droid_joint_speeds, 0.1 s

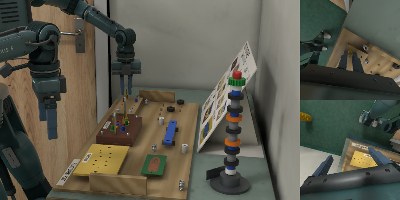R joints 33 71 -41 136 74 -97 27, 301 -278 177, -1 0 -100, -50 87 1, 110. L joints 36 76 -63 108 70 -70 -43, 360 389 59, 0 0 -100, 97 25 0, 15. Torso joints 450. Base. Camera 669 -1205 557, -13 94 -31, 99 14 1

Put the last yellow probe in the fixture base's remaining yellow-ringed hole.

[0.00, 0.00, 0.00, 0.00, 0.00, 0.00, 0.00, 0.00, 0.00, 0.00, 0.00, 0.00, 0.00, 0.00, 0.00, 0.98, 0.000, 0.000, 0.000, 0.00]
